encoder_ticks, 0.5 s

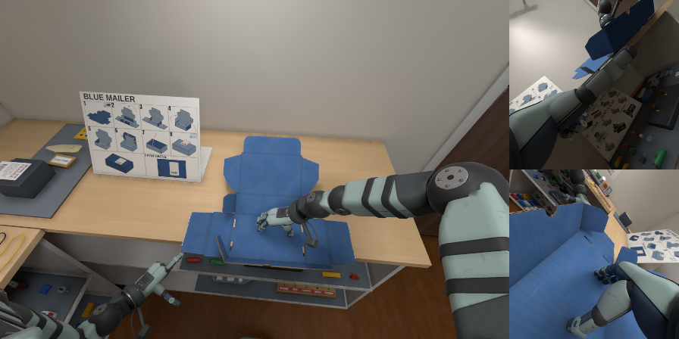R joints 99 16 35 89 -2 -12 -91, 474 -19 833, 1 2 -100, 13 99 2, 81, tips 13 -6 102, 18 89 104, 3 90 105, -11 90 102. L joints 40 63 46 93 -69 -3 -111, 344 279 754, 47 -32 -82, -75 35 -56, 46, tips 103 -16 35, 21 -115 87, 5 -34 54, -8 -32 50. Torso joints 780. Base. Head 6 49. Camera 130 10 1511, 66 7 -75, 11 -99 0
3173,2225,2445,3065,2029,1910,1009,81,13,-6,102,18,89,104,3,90,105,-11,90,102,2508,2768,2571,3108,1262,2019,785,46,103,-16,35,21,-115,87,5,-34,54,-8,-32,50,780,0,0,2048,2117,2600

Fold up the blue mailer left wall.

3168,2217,2442,3060,2038,1908,1013,80,14,-6,102,18,89,104,5,87,106,-11,90,102,2813,2919,2505,3227,1606,1827,859,46,104,-15,35,21,-116,87,5,-34,54,-8,-32,50,779,0,0,2048,2117,2600
